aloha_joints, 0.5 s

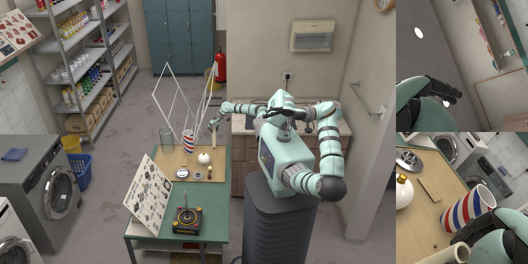R joints -35 65 30 68 121 -61 -35, 188 -723 1039, 0 0 -100, 100 -8 0, 19, tips 13 22 104, 20 52 105, 6 54 105. L joints 159 93 -53 126 138 -133 53, 153 255 1712, 81 55 -21, -58 69 -44, 81, tips 13 10 103, 18 -89 104, 3 -90 105. Torso joints 446. Base. Camera 548 1127 2340, -11 -81 -57, -98 17 -6
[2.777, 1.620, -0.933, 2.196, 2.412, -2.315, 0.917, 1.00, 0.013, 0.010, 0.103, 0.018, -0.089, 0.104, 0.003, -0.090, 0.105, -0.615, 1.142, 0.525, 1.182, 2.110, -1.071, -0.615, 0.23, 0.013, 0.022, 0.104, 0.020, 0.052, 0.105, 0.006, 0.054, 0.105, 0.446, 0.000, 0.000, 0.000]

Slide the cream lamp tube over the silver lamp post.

[2.777, 1.621, -0.934, 2.200, 2.413, -2.314, 0.919, 1.00, 0.013, 0.010, 0.103, 0.018, -0.089, 0.104, 0.003, -0.090, 0.105, -0.666, 1.179, 0.544, 1.211, 2.148, -1.065, -0.594, 0.04, 0.014, 0.036, 0.100, 0.019, 0.045, 0.103, 0.005, 0.047, 0.102, 0.447, 0.000, 0.000, 0.000]
